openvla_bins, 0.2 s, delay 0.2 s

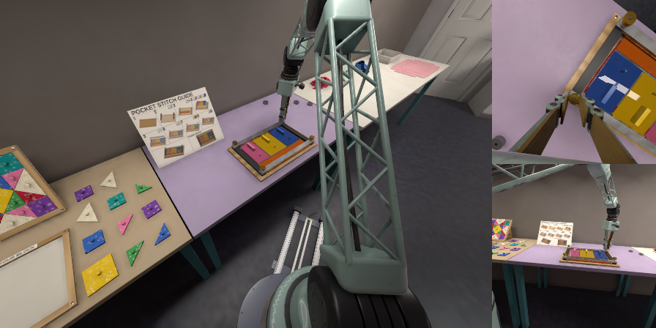R 230 -295 1122, 0 68 74, -44 66 -61, 27. Base. Head -13 48. Camera 705, 0 -67 -74

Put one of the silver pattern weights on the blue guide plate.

128 124 123 128 128 128 60 128 128 128 128 128
